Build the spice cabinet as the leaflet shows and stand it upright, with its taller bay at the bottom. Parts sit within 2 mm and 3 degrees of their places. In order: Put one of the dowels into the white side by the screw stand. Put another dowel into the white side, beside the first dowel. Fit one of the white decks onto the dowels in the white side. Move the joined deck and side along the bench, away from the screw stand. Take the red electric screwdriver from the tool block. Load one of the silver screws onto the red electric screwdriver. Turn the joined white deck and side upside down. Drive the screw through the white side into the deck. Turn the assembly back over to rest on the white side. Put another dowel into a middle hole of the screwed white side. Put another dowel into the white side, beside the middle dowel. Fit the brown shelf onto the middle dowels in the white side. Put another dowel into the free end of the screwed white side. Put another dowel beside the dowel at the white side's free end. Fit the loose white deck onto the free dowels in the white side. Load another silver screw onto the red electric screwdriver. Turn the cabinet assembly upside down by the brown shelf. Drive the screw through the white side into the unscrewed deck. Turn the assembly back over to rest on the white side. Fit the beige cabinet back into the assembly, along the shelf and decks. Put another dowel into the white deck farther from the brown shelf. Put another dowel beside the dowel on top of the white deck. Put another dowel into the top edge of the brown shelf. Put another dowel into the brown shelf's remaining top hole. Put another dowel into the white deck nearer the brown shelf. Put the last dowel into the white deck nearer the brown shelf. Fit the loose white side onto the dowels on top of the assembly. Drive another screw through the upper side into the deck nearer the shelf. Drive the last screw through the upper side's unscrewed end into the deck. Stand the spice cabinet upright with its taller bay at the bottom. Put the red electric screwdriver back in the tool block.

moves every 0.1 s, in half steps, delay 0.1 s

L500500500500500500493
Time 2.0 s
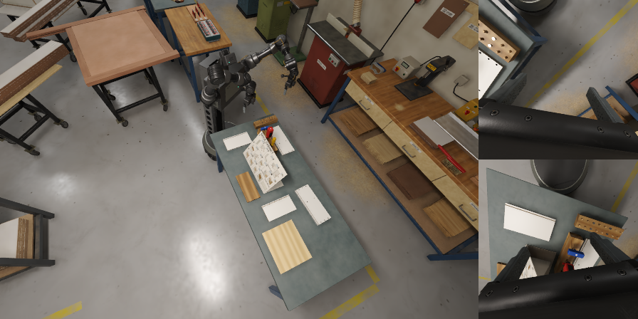C561 R528813544500600500557500582110e469717523 L623832619500600500558500582110e597752674

L488506489498508499500
L471518475496522499483
L450530456491538499500
L437538444488548499490
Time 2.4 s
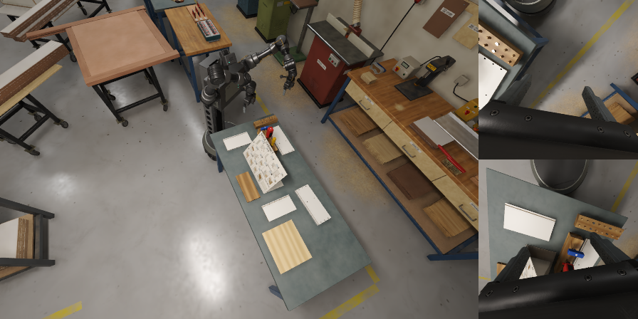C561 R528813544500600500557500582110e469717524 L618835614500600497568502573093e598753674

L429540437488554499500e511514484
L428542436487554501489e511512474
L426542434486556500500
L425544436486556500490
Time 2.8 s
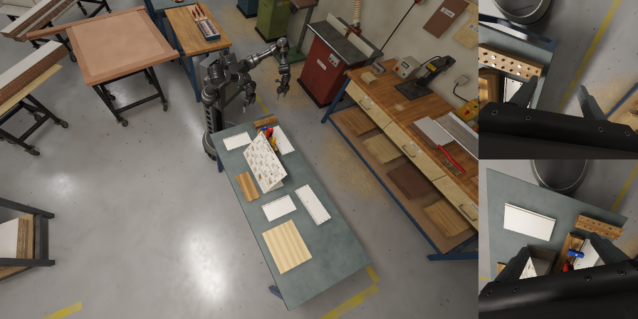C561 R528813544500600500557500582110e469717524 L604843602498599489590506543072e600756669

L423544435486556500500
L425544436486556500490
L425542436487556498500e509520441
L425542436487556498489e505520436
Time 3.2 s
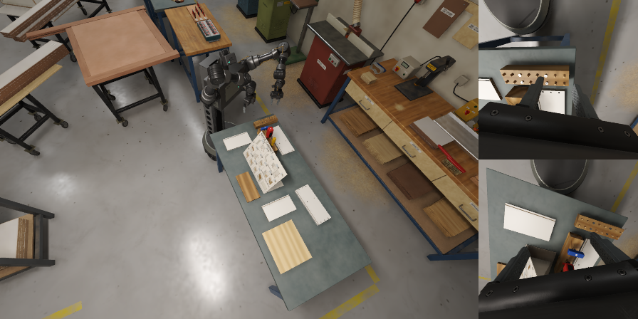C561 R529813544500600500557500582110e469717524 L589852589493598482600508505052e603760659

L423542435486554500500e505524433
L425544436487554501490
L424542438486556500500
L424544438487556498491
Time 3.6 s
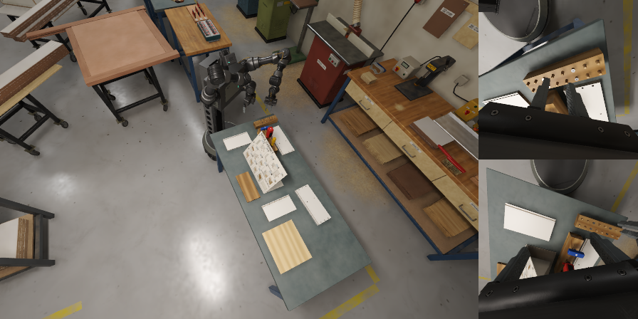C561 R528813544500600500557500582110e469717524 L574861576486596477594506467031e604766644

L427540440487554498500
L432538443488550499496e491530428
L444532454490542500500
L458524466493530500500
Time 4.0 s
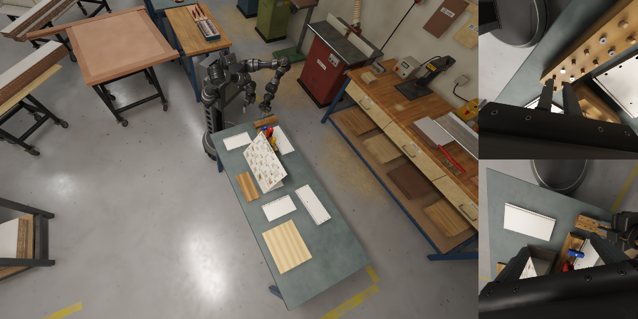C561 R528813544500600500557500582110e469717524 L560869564478594476576501435018e602772630

L473514479494518501500
hold
L498502499498502499500
hold
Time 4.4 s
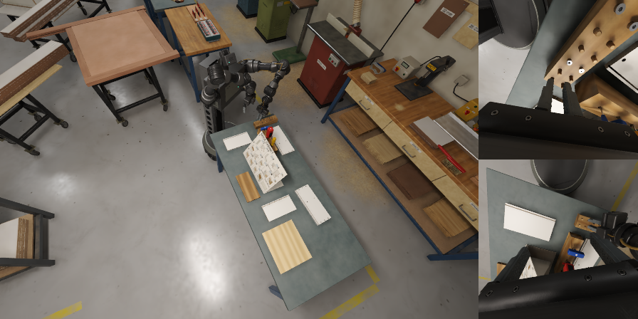C561 R528813544500600500557500582110e469717524 L557870562476594475572500431018e602775626

hold
L500512500
L500526500
L500532500
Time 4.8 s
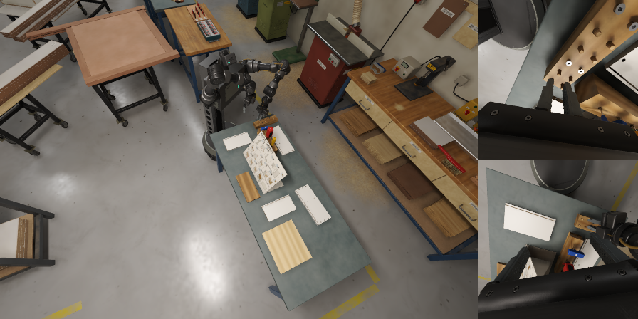C561 R528813544500600500557500582110e469717524 L557873562477594475572500431018e602777626

L500528500
L500524500
L497522501
hold
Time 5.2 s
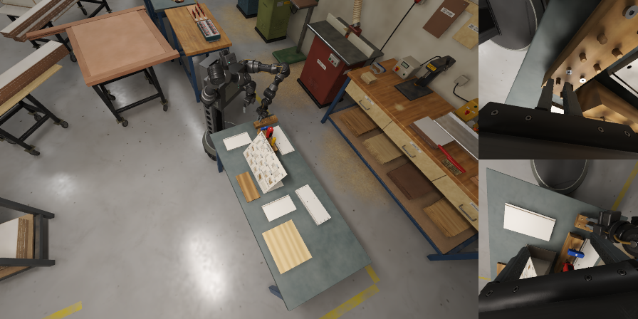C561 R528813544500600500557500582110e469717524 L557878562477594475572500431018e603781624

L500506500
hold
L500500500500500500482
hold
hold
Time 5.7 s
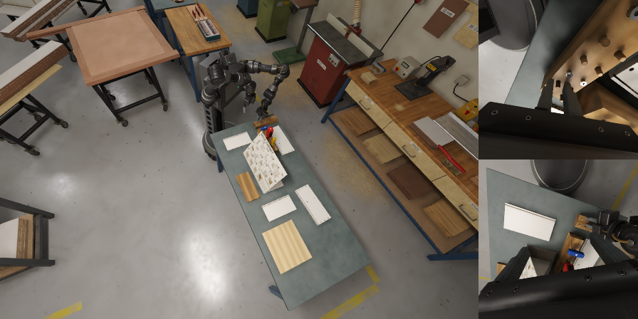C561 R528813544500600500557500582110e469717524 L557879562477594475572500431009e603781624

hold
hold
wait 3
L500474500
L503446499e493454514
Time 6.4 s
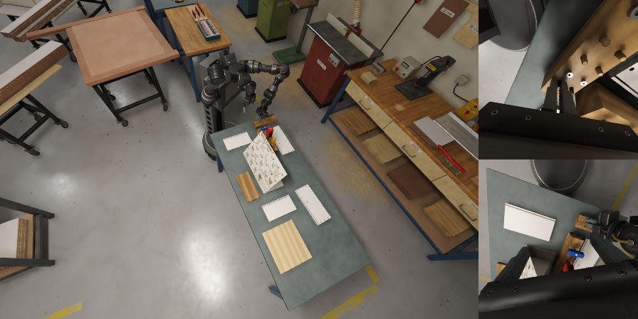C561 R528813544500600500557500582110e469717524 L557878562477594475572500431006e603781624

L508422496498500499500e490436522
L516416491497500498500e489436526
L530400484495498497500e486432534
L545392477493496495500e484430540
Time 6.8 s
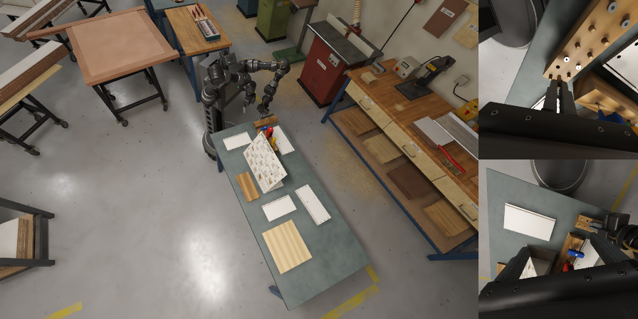C561 R528813544500600500557500582110e469717523 L559863561478594474572498431006e601768630

L568406464492492494500e488446535
L589438455495488494500e493474514
L595502454500486500500e504516488
L588558456505484503500
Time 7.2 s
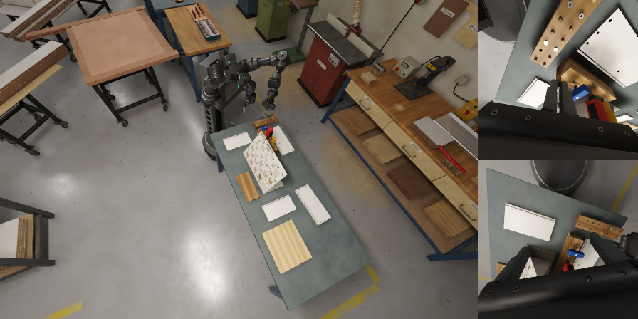C561 R528813544500600500557500582110e469717523 L576848553483593469577493436006e599762633

L569602467507486507500
L548612477505490506500
L528604488504494505500
L513584495e507556476
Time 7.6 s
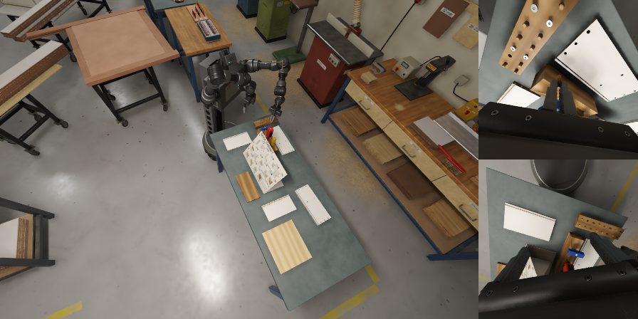C561 R529813544500600500557500582110e469717524 L587868548480594472581500442006e602777626

L507566497502498501500e502540480
L501552498
L498530499
L499512502
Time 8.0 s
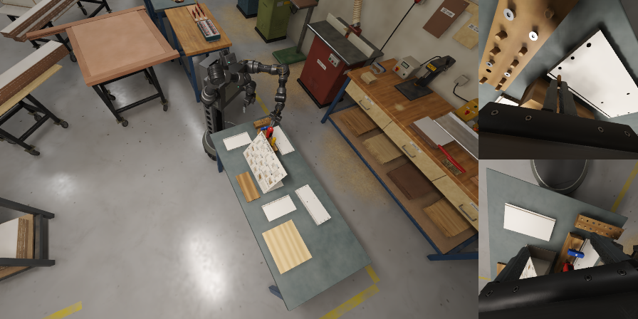C561 R528813544500600500557500582110e469717524 L587878547480594472582501442006e603783623

hold
hold
hold
L500502500
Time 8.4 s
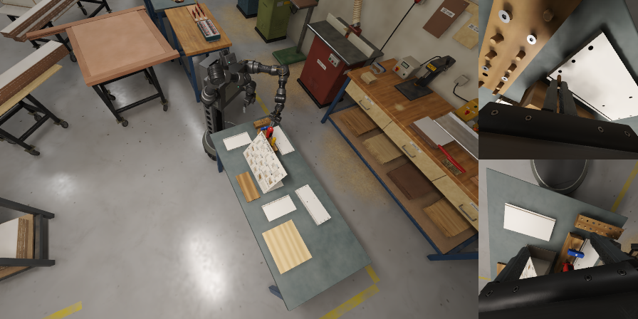C561 R528813544500600500557500582110e469717524 L587879547480594472582500443006e603784623

L502506501
L502508501
L502510501
L500512500
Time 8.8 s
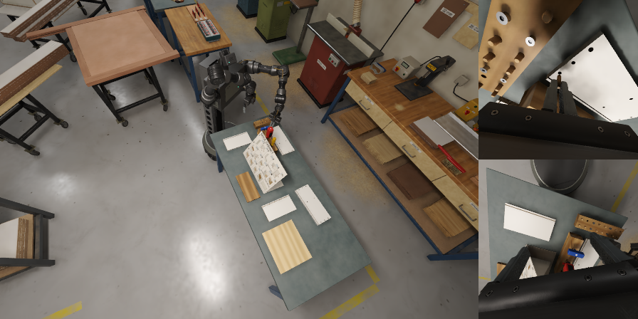C561 R528813544500600500557500582110e469717524 L588880548480594472582501443006e603785623

L500514500
L500512500
L500512500
L500510500
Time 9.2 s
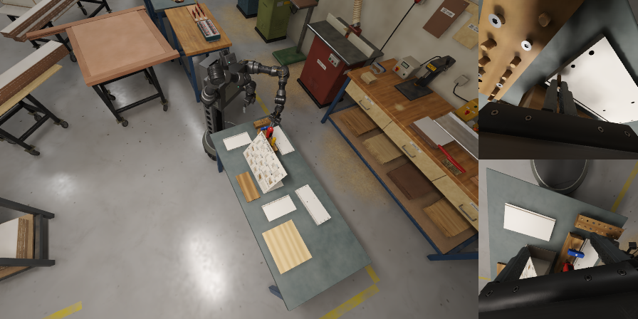C561 R528813544500600500557500582110e469717524 L588883547480594472582500443006e603787622

L500508500
hold
L500500500
hold
hold
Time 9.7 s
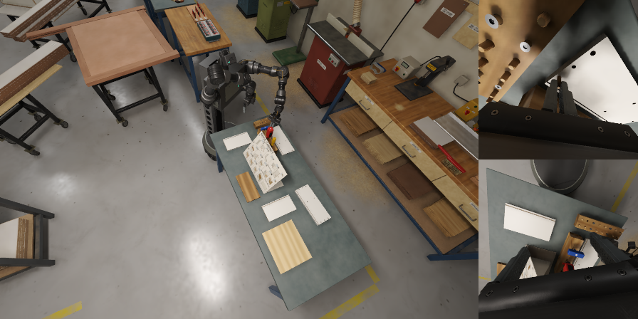C561 R528813544500600500557500582110e469717524 L588883548480594472582500443006e603787622

hold
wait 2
L500500500
L500506500
L500510500
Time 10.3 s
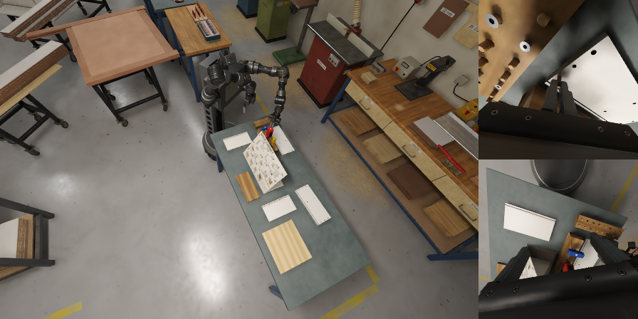C561 R528813544500600500557500582110e469717524 L588883547480594472582500442006e603787622

L500516500
L500518500
L500522500
L500524500
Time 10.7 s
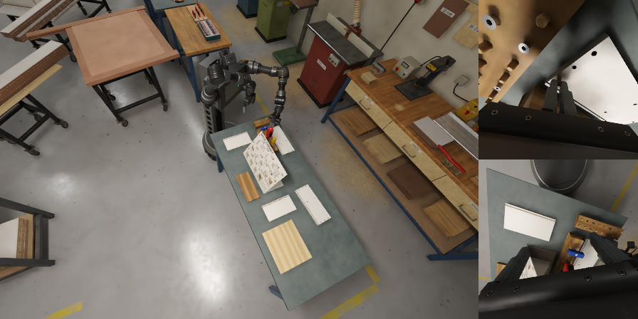C561 R528813544500600500557500582110e469717523 L588884547480594472582500442006e603788622

L500526500
L500528500
L500530500
L501502498
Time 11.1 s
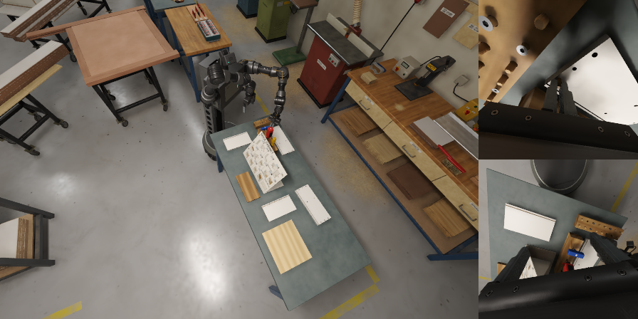C561 R528813544500600500557500582110e469717523 L588885547480594471582500442006e604789622

hold
L501502498
hold
hold
